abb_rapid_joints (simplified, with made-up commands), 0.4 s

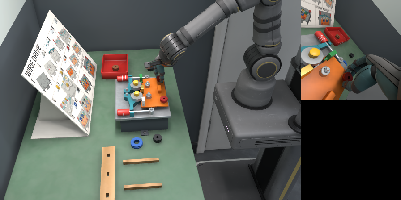R joints 3 3 14 122 -42 65 117, 401 -44 925, 1 1 -100, 10 -99 -1, 17, tips 11 23 104, 21 52 105, 5 54 105. Torso joints 485. Base. Camera 507 832 1583, -6 -75 -66, -100 8 0
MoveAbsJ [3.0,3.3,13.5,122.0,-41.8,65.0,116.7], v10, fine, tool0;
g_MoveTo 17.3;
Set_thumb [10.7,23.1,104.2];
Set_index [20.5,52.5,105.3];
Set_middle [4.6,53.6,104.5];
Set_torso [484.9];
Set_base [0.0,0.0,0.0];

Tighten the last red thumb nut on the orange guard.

MoveAbsJ [1.1,24.4,4.2,94.2,-16.6,95.6,158.6], v300, fine, tool0;
g_MoveTo 2.4;
Set_thumb [15.7,45.1,97.1];
Set_index [18.5,41.5,101.3];
Set_middle [4.6,44.3,100.9];
Set_base [-0.1,0.1,0.0];
